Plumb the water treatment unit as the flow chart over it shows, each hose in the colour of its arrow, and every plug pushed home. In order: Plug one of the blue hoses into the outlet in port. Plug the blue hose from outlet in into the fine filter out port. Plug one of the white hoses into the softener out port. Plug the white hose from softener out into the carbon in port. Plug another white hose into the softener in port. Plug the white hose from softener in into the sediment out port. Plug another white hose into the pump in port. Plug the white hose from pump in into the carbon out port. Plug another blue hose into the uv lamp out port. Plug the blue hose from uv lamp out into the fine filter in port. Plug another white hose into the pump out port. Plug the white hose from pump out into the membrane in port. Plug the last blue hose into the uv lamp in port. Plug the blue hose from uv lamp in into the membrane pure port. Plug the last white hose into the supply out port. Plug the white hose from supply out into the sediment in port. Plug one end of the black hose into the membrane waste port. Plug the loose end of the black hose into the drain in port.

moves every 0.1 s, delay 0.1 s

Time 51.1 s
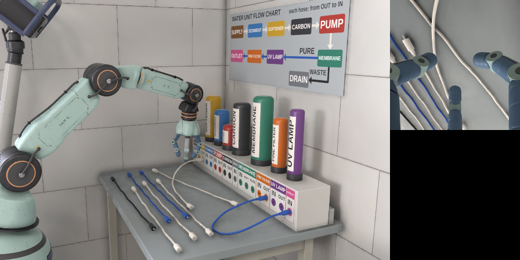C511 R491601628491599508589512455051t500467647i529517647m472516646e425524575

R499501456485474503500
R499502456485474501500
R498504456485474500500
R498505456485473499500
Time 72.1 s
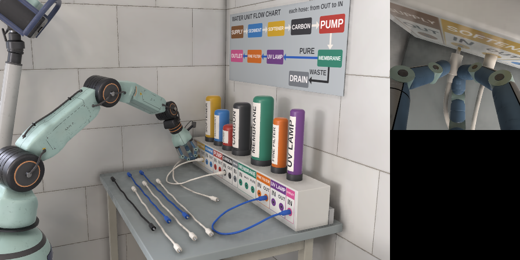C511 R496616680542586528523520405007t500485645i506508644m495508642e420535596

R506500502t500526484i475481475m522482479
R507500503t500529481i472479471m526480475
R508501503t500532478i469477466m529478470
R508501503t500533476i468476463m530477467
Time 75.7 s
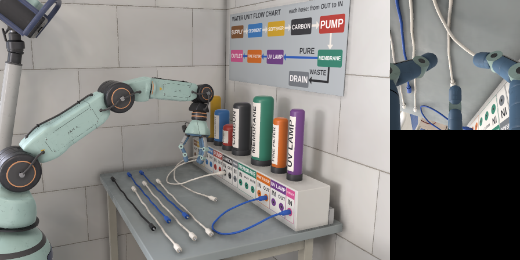C511 R500602616493597476598511514051t500467647i529517646m471517647e433538582

R509508469489474494500
R508512469490474493500
R507516471491475492500
R507519473492475492500
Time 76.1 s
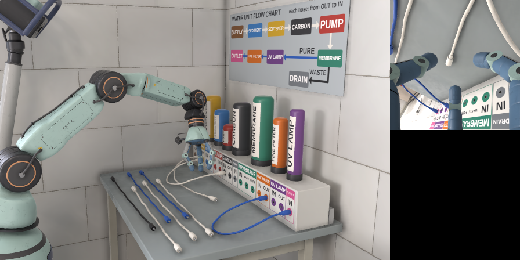C511 R505606601514591462587508549051t500467647i529517646m471517647e428528577

R506519481494480493500
R504517489496486495500
R502510496498493497500
R500504499
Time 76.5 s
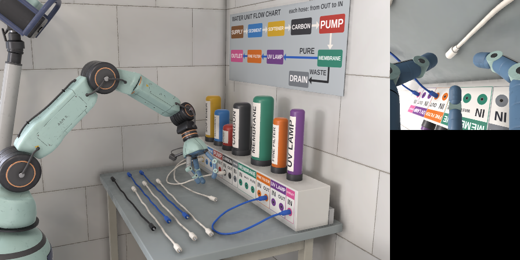C511 R509614593534585461569506572051t500467647i529517646m471517647e423521573

hold
hold
R507504492500501500500t500505500i496498500m505497500
R514509485500503500500
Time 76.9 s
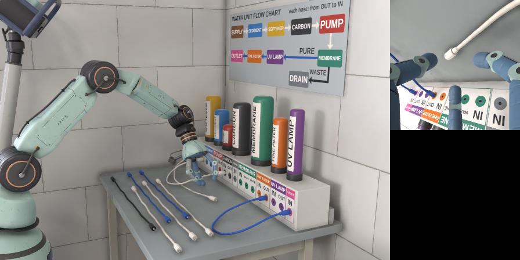C511 R509615593536585461568505573051t500467647i529517646m471517647e423521573

R514514486500504500500t500505500i496498500m505497500
R509516493500503500500t500505500i496498500m505497500
R504517497t500505500i496498500m505497500
R501514499500501500500t500505500i496498500m505497500
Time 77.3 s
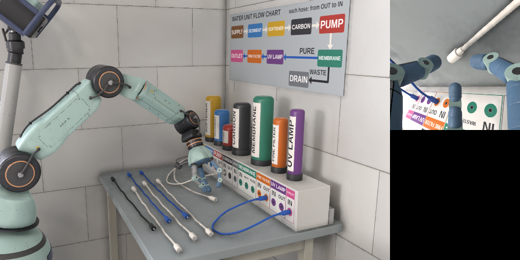C511 R514620588534585459571505570039t500473647i525514646m477514647e428525573

R500510500t500505500i496498500m505497500
R500508501t500505500i496498500m505497500
R500512501t500505500i496498500m505497500
R500517500t500505500i498498501m505497500
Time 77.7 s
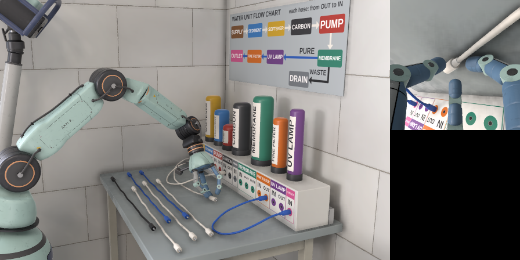C511 R514625588533585459572505569026t500479647i519511646m482511647e429528574

R500514498t500505500i501499503m505497500
Rt500505500i505500505m505497500
R501509498t500506497i502498501m509494495
Rt500521488i485488489m527484480
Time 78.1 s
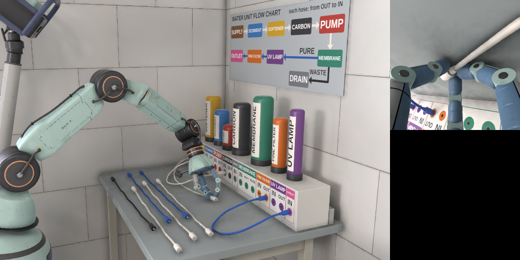C511 R514627588534585459572505570012t500484647i507508642m486509648e430529574

Rt500533477i472480473m539476462
Rt500535475i470480469m537476460
hold
hold
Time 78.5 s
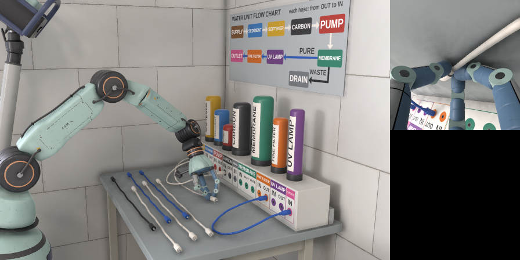C511 R514627587533585459572506569003t500487645i505504641m496507644e430529575

R501502500t500531479i473483474m530478467
R501497500t500517491i486491490m516487486
R501497500t500499500i505501503m495499500
Rt500492502i512505505m487504503
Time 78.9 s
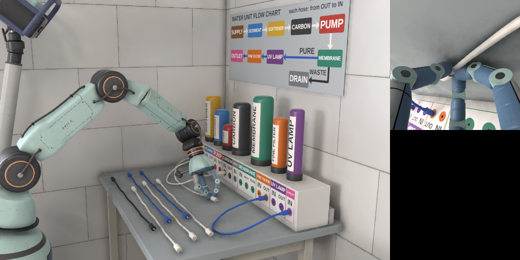C511 R514627588533585459572506570003t500487645i505505641m497508644e430529574

R501499499t500492502i514506506
R502500497500501500500t500492502i514506505m490502503
R503501497500502500500t500497500i513506504m495500501
R503502497t500500499i513506504
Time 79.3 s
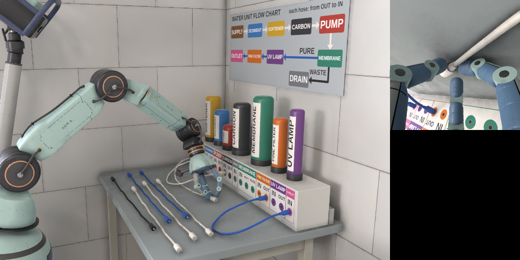C511 R514626587533585459572505569020t500479647i512507644m485511646e430528574

Rt500502500
Rt500501500i512508505
hold
Ri512509505
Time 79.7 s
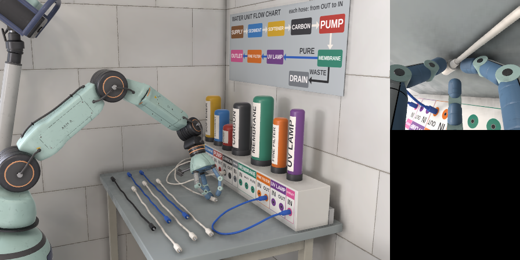C511 R515625586533585459573505568023t500480646i516507645m483510647e430529574

Rt500505500i504504504m504498500
R500507499i500502502
R499509498t500505500i499501502m504498500
R500511498t500499500i500500502m505497500
R500511498i506502503
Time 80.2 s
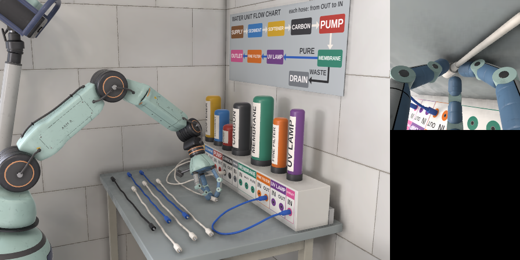C511 R514626586533585459573505568014t500483647i509507643m486508647e430529574

R501510498m505497500
Rt500515493i493493495m516490489
Rt500528484i478485482m531482473
R501509498t500537474i468479467m538477457
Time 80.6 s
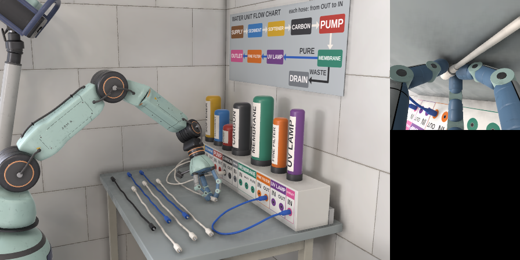C511 R514627586533585458573505568008t500483646i506506642m492507646e431529574

Ri470480468m534476461
hold
R501506500500499500500m532476463
R497494500t500534476
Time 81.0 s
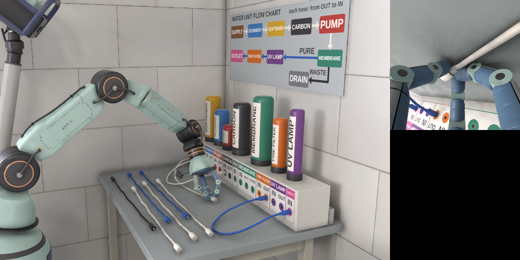C511 R514627586533585458573506568005t500485645i505506641m495508644e431529574

R490481499500497500500i471480469
R472473497500491500500t500532478i472480472m531477466
R453474496500485501500t500527483i477483479m526480474
R444482497500482502500t500527484i478484480m525480475
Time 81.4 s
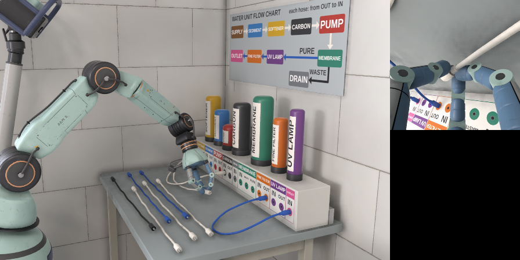C511 R506619585536585461566506575006t500485645i505506641m495508644e424521571

R443488500499481503500t500530481i474482476m528478470
R445489512498481503500t500533478i472480471m531477465
R449487524499481503500t500534475i470479468m532476462
R458486536499481503500
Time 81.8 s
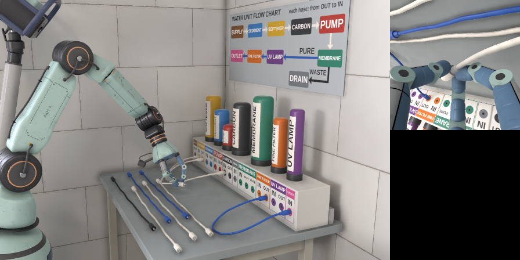C511 R482614588544585471542509590006t500486645i505507642m495508644e406506563

R467485545498481502500
R476485552498481502500
R484485555499480502500t500533476
R496488556499480502500
